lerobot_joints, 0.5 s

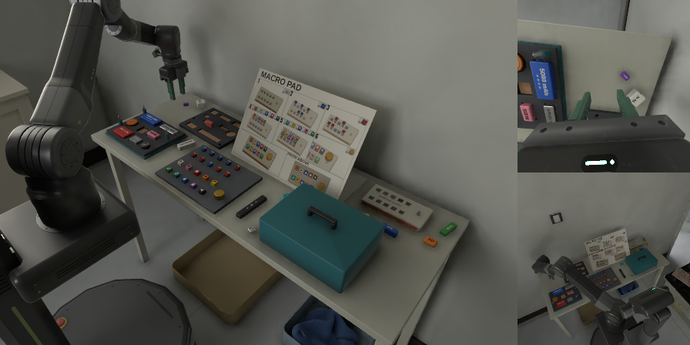R joints -35 65 49 0 66 -67, 653 333 81, 0 0 -100, 98 20 0, 48. Torso joints 450. Base. Camera -122 -829 759, 57 54 -62, 68 -73 -1
{"j1.pos": -34.8, "j2.pos": 64.7, "j3.pos": 49.4, "j4.pos": 0.0, "j5.pos": 66.0, "j6.pos": -66.9, "grip.pos": 44, "t1.pos": 449.8, "forward.pos": 0.0, "left.pos": 0.0, "turn_left.pos": 0.0}

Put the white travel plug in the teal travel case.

{"j1.pos": -31.9, "j2.pos": 69.3, "j3.pos": 40.9, "j4.pos": 0.1, "j5.pos": 69.7, "j6.pos": -48.0, "grip.pos": 44, "t1.pos": 449.8, "forward.pos": 0.0, "left.pos": 0.1, "turn_left.pos": 0.0}
